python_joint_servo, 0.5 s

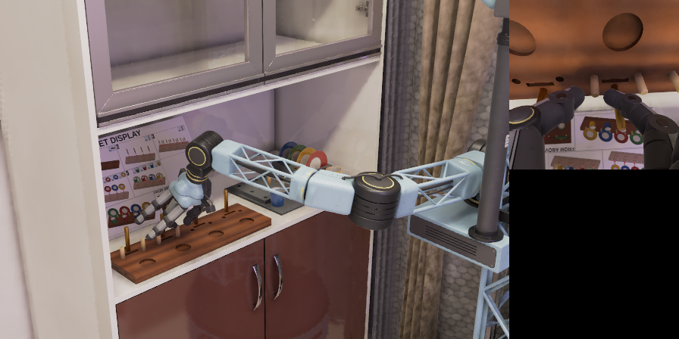R joints -93 87 -98 71 83 74 -66, 599 726 77, 43 5 -90, 1 100 6, 23, tips 0 -24 176, 30 121 161, 0 22 178, -30 124 157. Torso joints 463. Camera -949 1700 970, 72 -58 -37, -63 -77 -1
arm.servo_j([-1.627, 1.512, -1.714, 1.236, 1.444, 1.295, -1.151])
arm.gripper.move(0.023)
arm.move_thumb(0.000, -0.024, 0.176)
arm.move_index(0.030, 0.121, 0.161)
arm.move_middle(0.000, 0.022, 0.178)
arm.move_ring(-0.030, 0.124, 0.157)
torso.move(0.463)

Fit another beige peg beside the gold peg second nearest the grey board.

arm.servo_j([-1.682, 1.493, -1.748, 1.461, 1.415, 1.328, -1.144])
arm.gripper.move(0.018)
arm.move_thumb(0.000, -0.021, 0.175)
arm.move_index(0.030, 0.124, 0.158)
arm.move_middle(0.000, 0.018, 0.177)
arm.move_ring(-0.030, 0.123, 0.158)
torso.move(0.464)
